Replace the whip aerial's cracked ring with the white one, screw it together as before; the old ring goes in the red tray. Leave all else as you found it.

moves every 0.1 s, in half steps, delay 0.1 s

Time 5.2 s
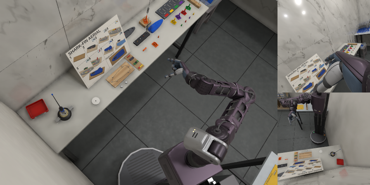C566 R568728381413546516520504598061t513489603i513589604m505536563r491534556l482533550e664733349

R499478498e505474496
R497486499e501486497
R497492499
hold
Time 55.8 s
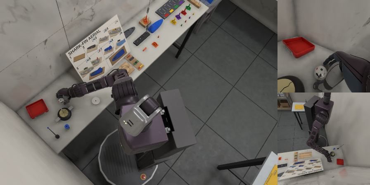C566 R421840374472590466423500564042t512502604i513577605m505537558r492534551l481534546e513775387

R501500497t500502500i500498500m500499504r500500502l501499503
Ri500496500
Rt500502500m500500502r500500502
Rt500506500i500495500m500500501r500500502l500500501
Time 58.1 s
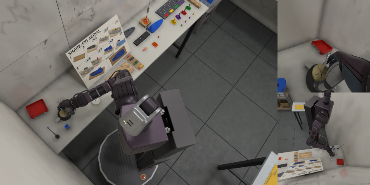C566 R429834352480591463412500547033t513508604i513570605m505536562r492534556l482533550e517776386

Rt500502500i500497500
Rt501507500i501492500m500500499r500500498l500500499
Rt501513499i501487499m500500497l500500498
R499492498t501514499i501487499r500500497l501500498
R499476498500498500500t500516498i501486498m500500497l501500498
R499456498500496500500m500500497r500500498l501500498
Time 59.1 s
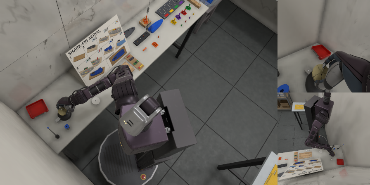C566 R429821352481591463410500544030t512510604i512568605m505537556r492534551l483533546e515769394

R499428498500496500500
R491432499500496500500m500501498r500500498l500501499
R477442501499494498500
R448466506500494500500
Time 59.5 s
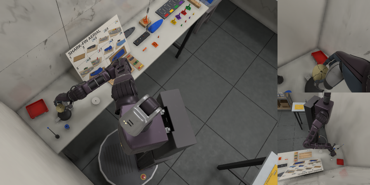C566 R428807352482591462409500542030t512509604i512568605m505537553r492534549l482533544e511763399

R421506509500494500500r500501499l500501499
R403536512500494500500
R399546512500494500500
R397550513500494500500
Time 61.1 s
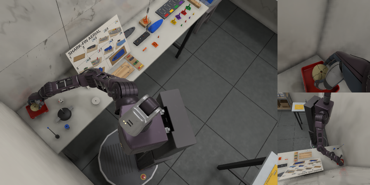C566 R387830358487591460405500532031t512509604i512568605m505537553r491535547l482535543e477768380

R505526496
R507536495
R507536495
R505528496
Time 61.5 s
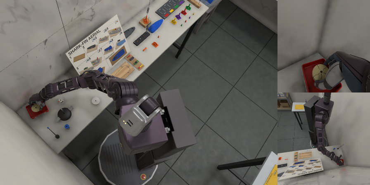C566 R387835358487591460405500532031t512509604i512568605m505537553r491535547l482535543e476769377

R503520497t500511499i502489499
R502510499t500504500i501496500
Rt500499500i500501500
Rt500497500i499503500
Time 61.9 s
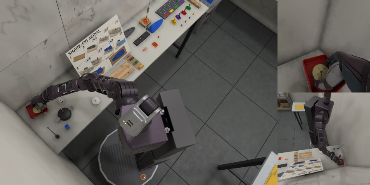C566 R388839358486591460405500532032t512509604i513568606m505537553r491535547l482535543e476770375

Rt500495500i499505500
Rt500494500i500507500m500499504r500500503l500500502
Rt500497500i500504500m500500505r500499503l500499503
Rm500500505r500499506l500498505
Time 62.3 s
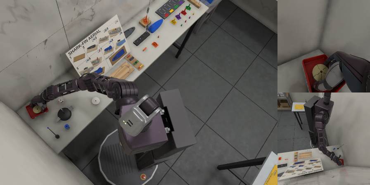C566 R388839358486591460405500532040t512503604i512575606m505537555r491535549l482535544e476770375

Rm500500505
Rm500499504r500499504l500500502
Rr500500502l501500501
Rm500500502l501500501
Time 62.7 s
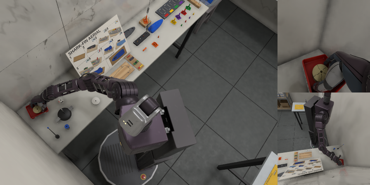C566 R388839358486591460405500532040t512503604i512575606m505536561r491534554l482533548e476770375

Rr500500501
Ri501500500l500500501
Rl500500501
hold
hold
R504498498
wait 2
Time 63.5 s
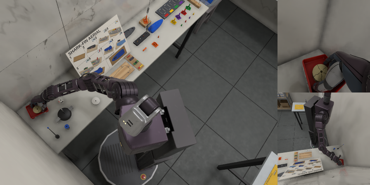C566 R388839358486591460405500532040t512503604i513575606m505537563r491534555l482533550e476770376

hold
R501482497500504500500
R505464496500508500500t500497500i500503500
R517438499500518500500
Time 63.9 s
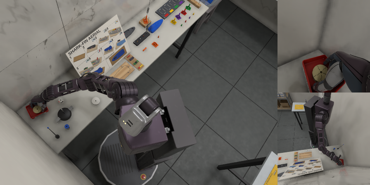C566 R388836357486591460406500534041t512503604i513576606m505537563r491534555l482533550e478770377

R534426503502528499500e554508536
R561434511502536499500
R587456516500538500500
R605480519500536500500
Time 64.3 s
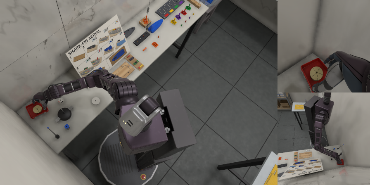C566 R399824360478591465416500554044t512500604i513578606m505537563r491534555l482533550e492773384

R612496518500532500500
R616504518500532500500
R617506520499532498500
R616508518499532498500e607506492
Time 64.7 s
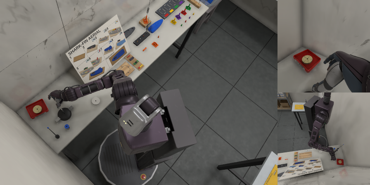C566 R421823364470591471431500572044t512500604i513578606m505537563r491534555l482533550e514777385

R616508518501532497500e606500488
R616508518502532499500
R616508518502532499500
R615510517499530498500
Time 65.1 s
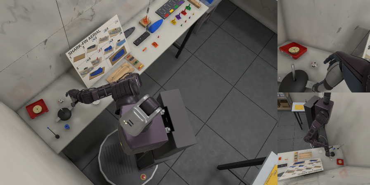C566 R444824369464591479448500586044t512500604i513578606m505537563r491534555l482533550e536777380

R614508517499530498500e602478464
R614508519499532498500e599472461
R610508519502532499500e594470454
R598522515502532499500e574474454
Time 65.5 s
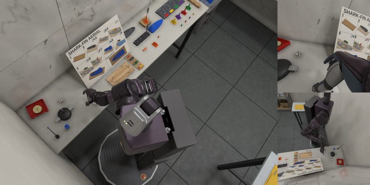C566 R467825373461591486468500595044t512500604i513578606m505537563r491534555l482533550e556771372

R580534510502530499500e546480470
R547542504499524498500e514492492
R520540500499516498500e492504506
R502526499500508500500e488506507
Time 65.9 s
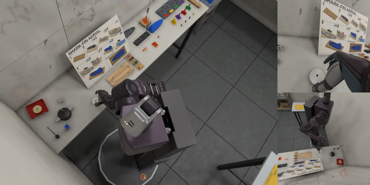C566 R478832375460591493484500599044t512500604i513578606m505537563r491534555l482533550e561769369

hold
hold
hold
hold
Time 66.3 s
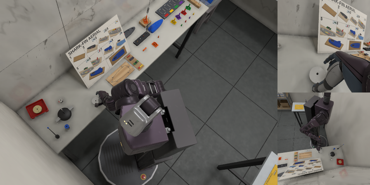C566 R478834375459591494486500599044t512500604i513578606m505537563r491534555l482533550e561769369

hold
R496500500
hold
hold
hold
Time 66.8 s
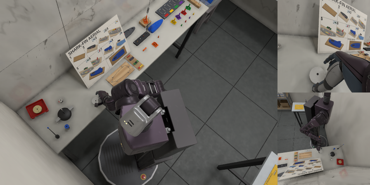C566 R478834375459591494486500599044t512500604i513578606m505537563r491534555l482533550e561770369

R490514498
R486526497t500505500i500496500
R487530499
R495524498t500505500i500496500
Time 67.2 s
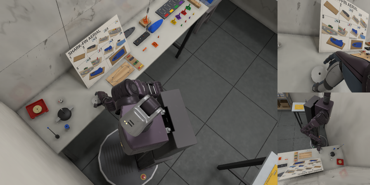C566 R476838375459591494486500599040t512504604i513575606m505537563r491534555l482533550e558772368

R499516498t501504500i500496500
Rt501504500i500496500
Rt500504500i500496500
Rt500504500i500496500
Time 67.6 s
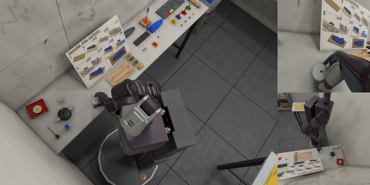C566 R476840375459591494486500599033t513508604i513571606m505537563r491534555l482533550e558773367

Rt500499500i499500500
Rt500504500i500496500m500500499
Rt501510499i501491499m500500497r500500498l500500498
R499492498t501514499i502487499l501500498
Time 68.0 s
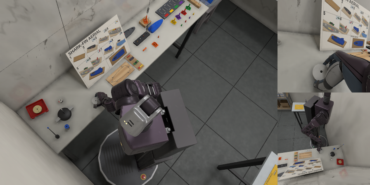C566 R476840375459591494486500599032t513509604i513570605m505537561r491534555l482533549e558773367

R497476497502498499500m500500497r500500497
R489456494502494499500t501515498i501485498m500500497l501501498e501486523
R475436487500490500500r500500498e493488531
R453430476500488500500m500500497r500500498l500500498e478502525
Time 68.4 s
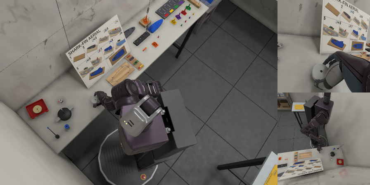C566 R474832374460591493482500598030t513510604i513569605m505537558r491534552l482534547e558771371

R433436463500486500500r500500498l500500498e465530489
R416446455500486500500e453552459
R411450453500486500500m500500498r500500498l500501498e438556456
R411450453500486500500e423550467
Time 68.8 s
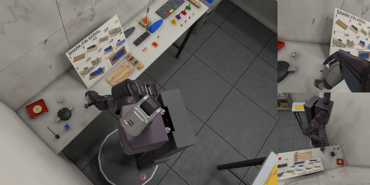C566 R459820367461591489473500596030t513510604i513569605m505537555r492534550l482534545e549779366

R412450455500486500500e420548453
R413450454500486500500m500501498r500501498l500501499e420554403
R413450452500486500500e417550359
R417460452500486500500e414534373
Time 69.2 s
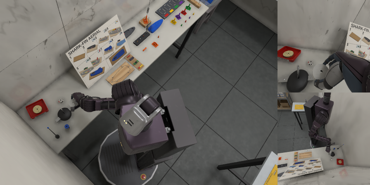C566 R441810358462591485464500593031t513510604i513569605m505538553r492534548l482535543e532789348

R423480456500484500500e423516435
R440502471501486502500
R469522487501490502500r500501499
R491524495
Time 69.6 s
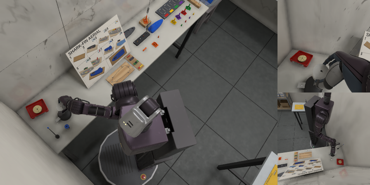C566 R429809352464591482455500589031t513510604i513569605m505538553r492535547l482535543e521791340

R501514497500498500500
hold
hold
hold
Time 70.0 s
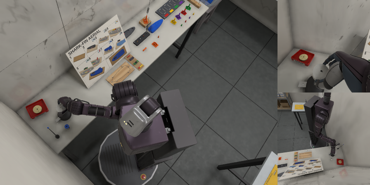C566 R429811352464591481454500589031t513510604i513569605m505538553r492535547l482535543e521791341

R502504499
R504508498
R503510497
R501510497
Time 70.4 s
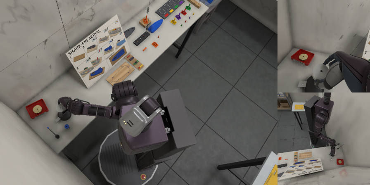C566 R429813352464591481454500589031t513510604i513569605m505538553r492535547l482535543e522791341

R501514497
R501520497
R502536499
R501550497e509498507
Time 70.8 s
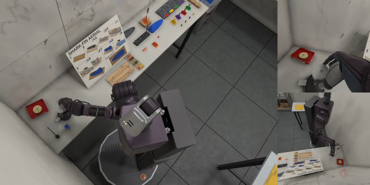C566 R429817352464591481454500589031t513510604i513569605m505538553r492535547l482535543e523791340

R499558498e508498525
R499560498e503498542
R500556500e500498546
R502548499e497496538
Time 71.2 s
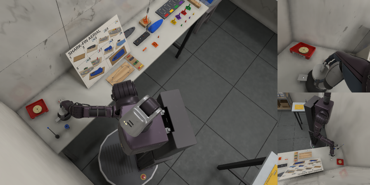C566 R429829352464591482455500589031t513510604i513569605m505538553r492535547l482535543e524791347

R501534497e496496528
R499522498t500511499i500489499r500501500e496498521
R499510498t500504500i500496500r500501500e495498519
Rt500499500i500501500r500499500e496498517
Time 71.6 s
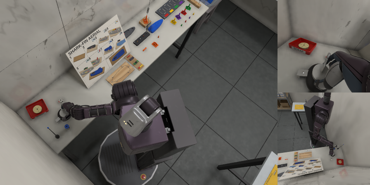C566 R429834352464591482455500589031t513509604i512569605m505538553r492536547l482535543e523790351

Rt500497500i500503500r500499500
Rt500495500i500505500
Rt500491500i500508500m500499504r500499503l501498502
Rt500494500i500506500m500500505l500499502
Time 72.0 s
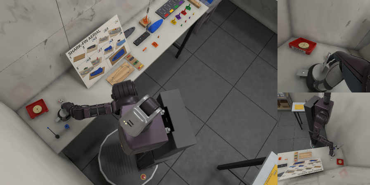C566 R429834352464591481454500589040t513504604i513575605m505537553r492535548l482535543e523790353

Ri500503500m500500505r500499506l500499505
Rm500500505l500499504
Rm500500504r500500502l500500502
Rm500499504r500500502l500500501
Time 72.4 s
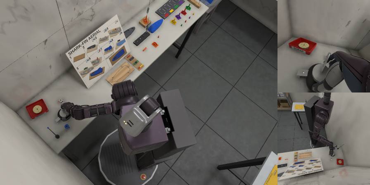C566 R429834352464591481454500589044t513501604i512578605m505537560r492534553l482533548e523790353

Rl500500501
Rm500500501l501499502
Rr500500501
R505494502500498500500t500505500i500495500r500500501e503496518
R512484508500494500500e511490537
R515474524501486502500t500505500i500495500e518484559
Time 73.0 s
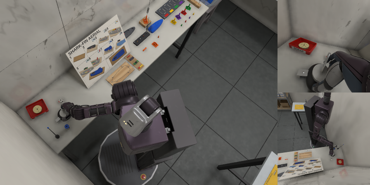C566 R430833352464591481454500589041t513503604i513575605m505537562r492534555l482532550e524789356

R507464547499476503500t500502500i500498500
R487462568499470503500t500507500i500493500m500500499r500500499l500501499
R464466580498468501500t500502500i500498500m499500500r499500500l500501500
R452486577498470501500t500507500i500493500m500500499r500500499l500500499
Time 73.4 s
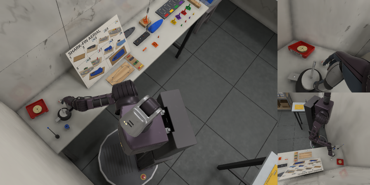C566 R430827362466591475439500580032t513508604i513569605m505537562r492534555l482533549e524783374

R454508565498470501500t500498500i500502500m500500501r500500501l500500501
R467524546499474503500t500498500
R484530524499480503500i500504500l500500501
R496524506
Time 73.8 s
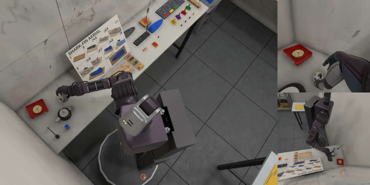C566 R422829374471590468425500566032t513508604i513570605m505537562r492534556l482533550e517776386

R500512500500496500500
hold
hold
hold
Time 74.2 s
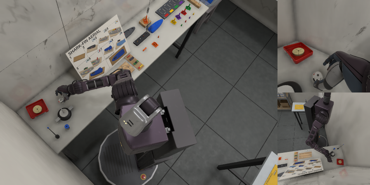C566 R422831375472590466423500564034t513508604i512571605m505537563r492534556l482533550e517776386

hold
hold
R500500496
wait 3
R498510494
R496520491
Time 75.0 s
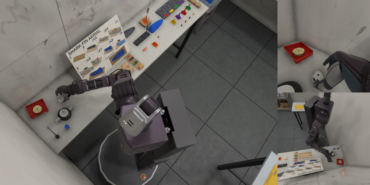C566 R422832375472590466423500564034t513508604i512571605m505537563r492534556l482533550e517776386

R496532491
R498536494t500506500i500495500e490508487
R498532496e492506490
R499522498
